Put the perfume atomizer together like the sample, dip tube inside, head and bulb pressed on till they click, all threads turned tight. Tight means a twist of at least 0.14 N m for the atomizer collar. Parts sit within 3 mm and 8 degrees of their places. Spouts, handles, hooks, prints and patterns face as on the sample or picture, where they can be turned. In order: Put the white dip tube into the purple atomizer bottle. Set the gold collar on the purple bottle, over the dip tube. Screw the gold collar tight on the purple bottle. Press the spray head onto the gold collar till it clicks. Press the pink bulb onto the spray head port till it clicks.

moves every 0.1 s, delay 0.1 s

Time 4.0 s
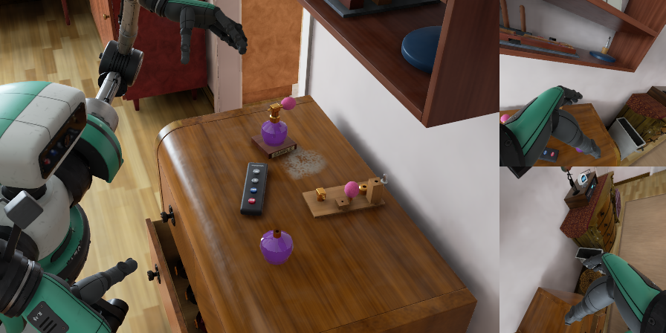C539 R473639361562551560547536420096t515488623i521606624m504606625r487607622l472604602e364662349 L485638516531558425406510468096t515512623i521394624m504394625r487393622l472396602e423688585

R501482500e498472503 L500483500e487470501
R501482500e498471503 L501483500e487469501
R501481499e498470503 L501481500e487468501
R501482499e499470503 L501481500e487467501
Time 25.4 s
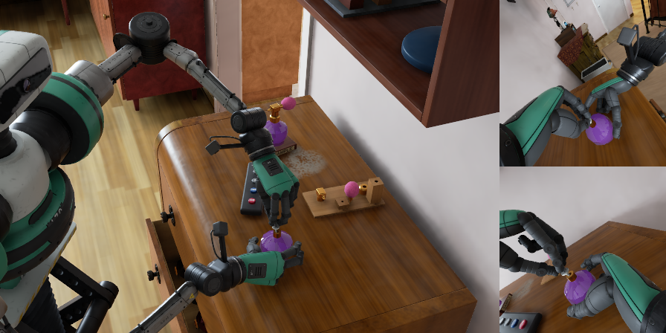C539 R518743485525538589596500474082t515498625i524596626m506596625r490540566l479539559e419739393 L517728488508598483449518584000t515461624i523451624m506444626r490457556l478458551e444665575

hold
L499507500
hold
hold
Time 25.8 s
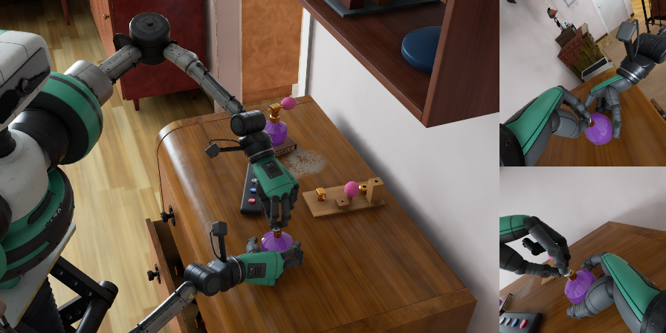C539 R517743485525538589596499474082t515498625i524596626m506596625r490540566l479539559e419739393 L517728488509598483449519584000t515460623i523451624m506444625r490457556l478458551e445666575

hold
hold
hold
L499507501
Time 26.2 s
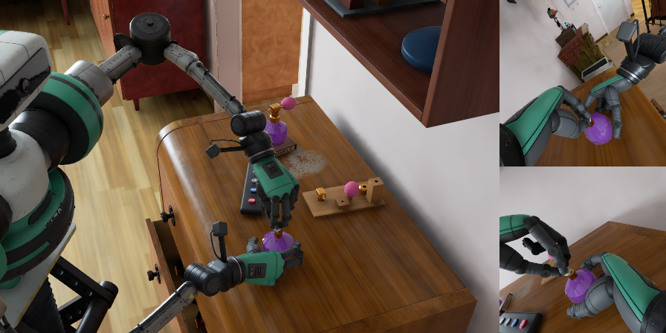C539 R517743485525538589596499474082t515498625i524596626m506596625r490540566l479539559e419739393 L517729488509598483449519584000t515460623i523451624m506444625r490457556l478458551e445666575

hold
hold
hold
hold
hold
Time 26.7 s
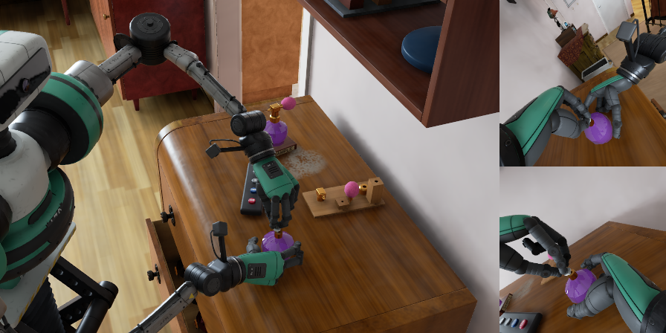C539 R518743485525538589596499474082t515498625i524596626m506596625r490540566l479539559e419739393 L517729488509598483449519584000t516460623i523451624m506444625r490457556l478458551e445666575

hold
hold
hold
hold
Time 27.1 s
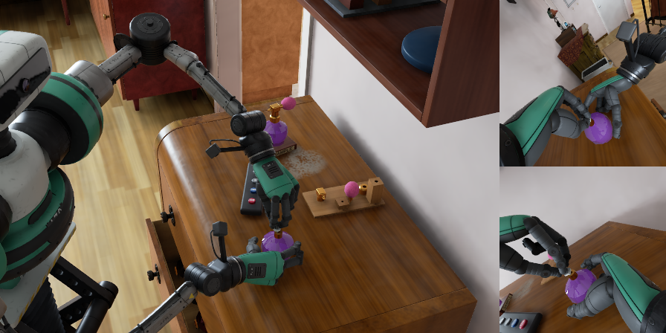C539 R518743485525538589596499474082t515498625i524596626m506596625r490540566l479539559e419739393 L517729488509598483449519584000t516460623i523451624m506444625r490457556l478458551e445666575

hold
hold
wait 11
Lt499494498i500502499m499508497
hold
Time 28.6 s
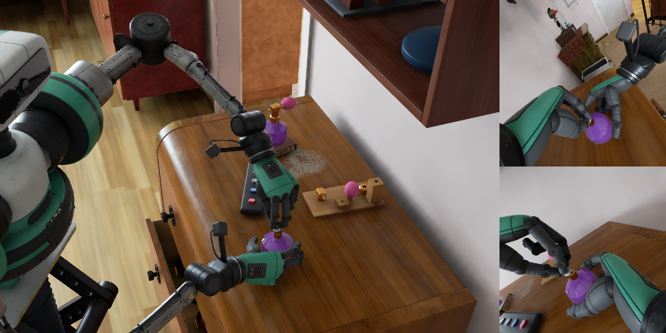C539 R517743485525538589596499474082t515498625i524596626m506596625r490540566l479539559e419739393 L517729488509598483449519584000t516460623i523451624m506444625r490457556l478458551e445666575

hold
hold
hold
hold
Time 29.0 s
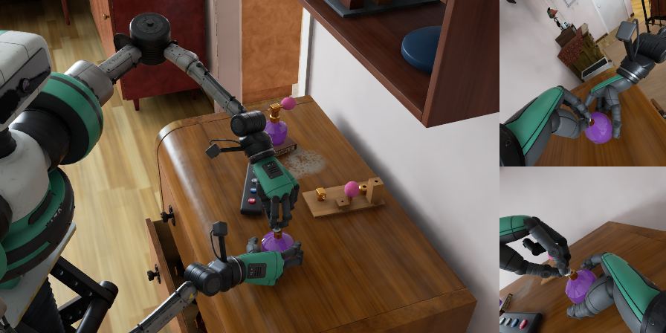C539 R518743485525538589596499474082t515498625i524596626m506596625r490540566l479539559e419739393 L517729488509598483449519584000t516460623i524451624m506444625r490457556l478458551e445666575

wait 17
Li499502499m500509496
hold
hold
hold
hold
hold
hold
hold
hold
hold
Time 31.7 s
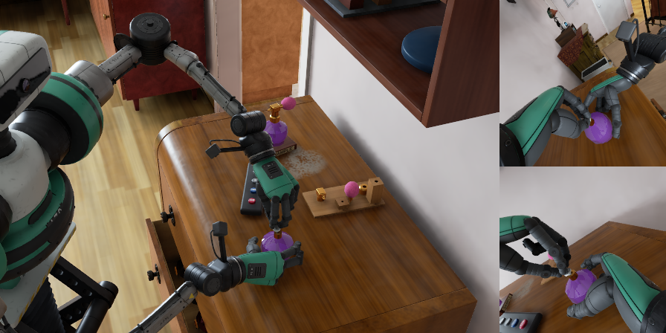C539 R518743485525538589596499474082t515498625i524596626m506596625r490540566l479539559e419739393 L517729488509598483449519584000t516460623i523451624m506444625r490457556l478458551e445666575

hold
hold
hold
hold
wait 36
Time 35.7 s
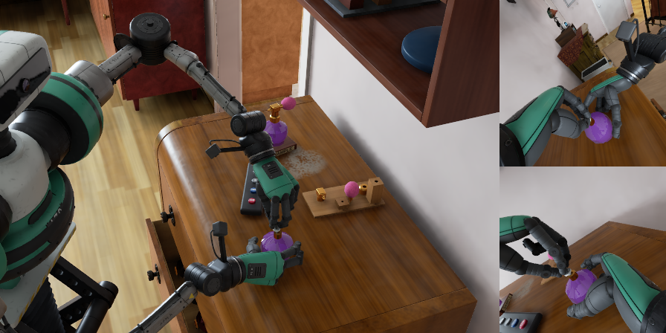C539 R518743485525538589596499474082t515498625i524596626m506596625r490540566l479539559e419739393 L517729488509598483449519584000t516460623i523451624m506444625r490457556l478458551e445666575

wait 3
L499504501
L499502501
L500501500
L501501499
hold
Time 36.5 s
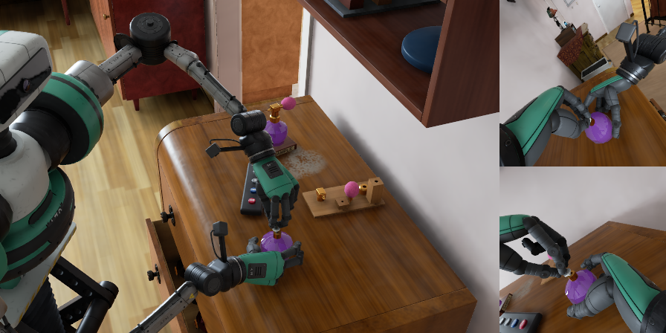C539 R518743485525538589596500474082t515498625i524596626m506596625r490540566l479539559e419739393 L517728488508598483449518584000t516461623i523451624m506444625r490457556l478458551e445666575

L500501500m499510495
hold
hold
hold
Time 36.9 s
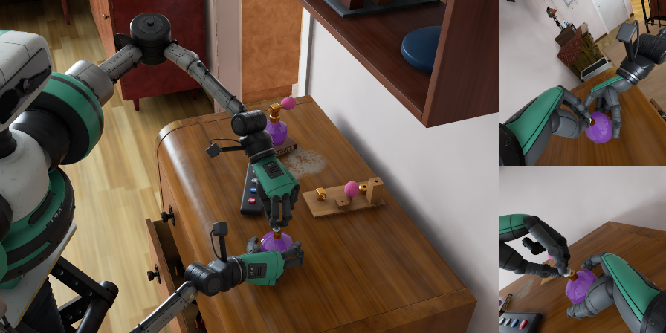C539 R518743485525538589596500474082t515498625i524596626m506596625r490540566l479539559e419739393 L517728488508598483449518584000t516461624i523451624m505445625r490457556l478458551e445665575

L501501499502500501500
L503500497507500504500
L504500495508500505500m500508496
L503501496505500503500
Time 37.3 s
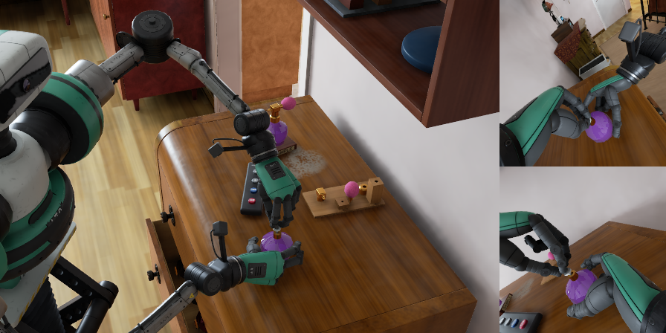C539 R518743486525538589596499474082t515498625i524596626m506596625r490540566l479539559e419739393 L517728487504599489449511585000t516461624i523451624m505446625r490457556l478458551e447663573

L501503499
L499504501
L499504501
L500505500
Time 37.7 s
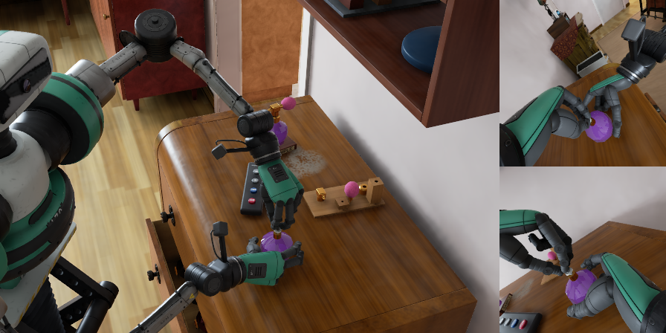C539 R518743485525538589596500474082t515498625i524596626m506596625r490540566l479539559e419739393 L518729487503600492449508585000t516462624i523451624m506445625r490457556l478458551e449661570

L500505500
L500504500
L500503500
hold
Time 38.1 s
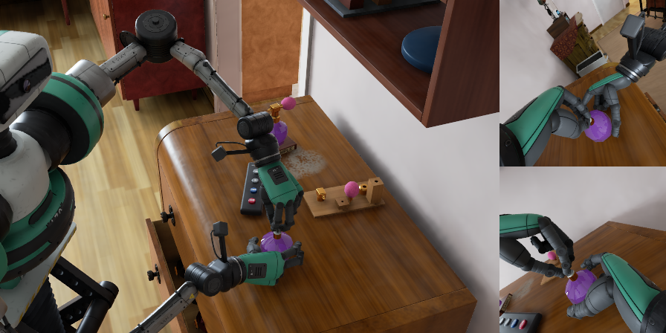C539 R518743485525538589596500474082t515498625i524596626m506596625r490540566l479539559e419739393 L518730487503600492449508585000t516461624i523452623m506445625r490457556l478458551e449662570

hold
Lt499496499i500501500m500504498
Lt500499500i500501500m500501500
Lt500501500i500499500m500499500
